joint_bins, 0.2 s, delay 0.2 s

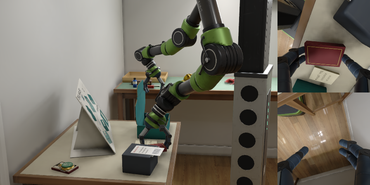R joints 22 28 50 -16 -115 -24, 507 -426 130, 0 0 -100, 100 0 0, 74, tips 0 -46 145, 12 45 147, -12 45 147. L joints -38 -33 98 -45 -58 -79, 248 171 40, 6 -8 -99, 78 62 0, 83, tips 0 51 146, 12 -49 147, -12 -49 147. Torso joints 833. Base. Camera -281 1402 583, 43 -88 -23, -90 -43 -2

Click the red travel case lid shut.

128 128 128 128 128 128 150 128 128 128 128 128 128 128 128 128 134 129 137 137 102 156 138 128 128 128 128 128 128 128 128 128 128 128 128 128
